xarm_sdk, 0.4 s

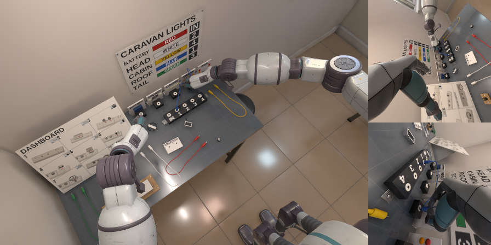R 951 52 859, 70 1 -72, 3 100 4, 0, tips 24 44 134, 27 68 137, 9 55 79. L 710 485 1123, 52 25 -82, -43 90 0, 119, tips 21 14 152, 30 -130 154, 6 -130 154. Base. Camera 366 462 1911, 34 -22 -92, -53 -85 0
right.set_servo_cartesian([950.6, 52.0, 859.0, 176.5, 44.0, 175.6])
right.set_gripper_position(0)
right.move_thumb(23.8, 43.9, 133.9)
right.move_index(27.2, 67.5, 137.3)
right.move_middle(8.8, 55.4, 79.0)
left.set_servo_cartesian([709.6, 484.6, 1122.5, 179.8, 35.4, -154.6])
left.set_gripper_position(850)
left.move_thumb(21.4, 13.6, 151.9)
left.move_index(29.9, -129.6, 153.6)
left.move_middle(5.7, -130.1, 154.5)
base.move(0.0, 0.0, 0.0)

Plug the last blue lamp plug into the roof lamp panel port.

right.set_servo_cartesian([951.5, 51.0, 861.4, 169.5, 38.0, 171.0])
right.set_gripper_position(4)
right.move_thumb(25.8, 55.9, 128.0)
right.move_index(30.2, 54.5, 129.3)
right.move_middle(8.8, 56.4, 77.0)
left.set_servo_cartesian([709.6, 484.4, 1123.0, 179.8, 35.4, -154.6])
left.move_thumb(21.4, 13.5, 151.9)
base.move(0.1, 0.0, 0.0)
